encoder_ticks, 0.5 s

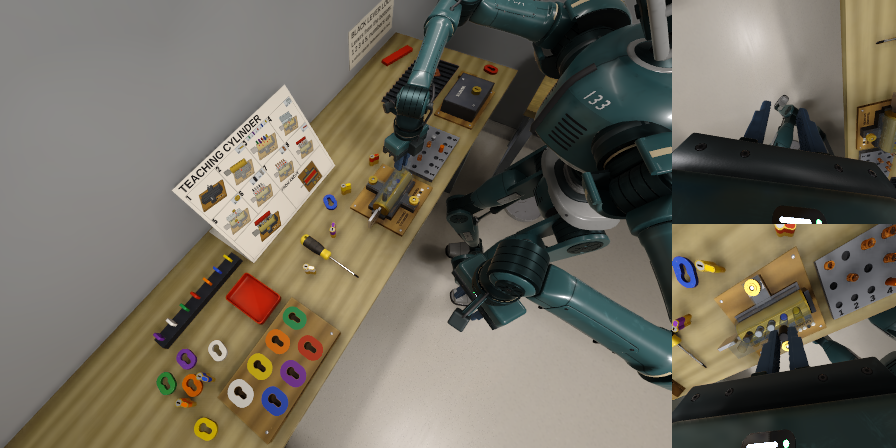R joints 105 7 -107 83 -73 78 117, 461 24 148, 0 -1 -100, -71 -71 1, 12. L joints 107 87 -91 114 -83 104 -122, 351 421 215, 0 0 -100, 50 -86 0, 36. Torso joints 385. Base. Camera 556 572 823, 9 -46 -88, -100 -7 -7
3244,2127,832,2991,1217,2936,3378,12,3260,3038,1012,3342,1105,3231,658,36,385,0,0,2048

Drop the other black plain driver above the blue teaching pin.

3233,2126,825,2994,1207,2924,3382,0,3261,3038,1012,3343,1105,3231,659,36,385,0,0,2048
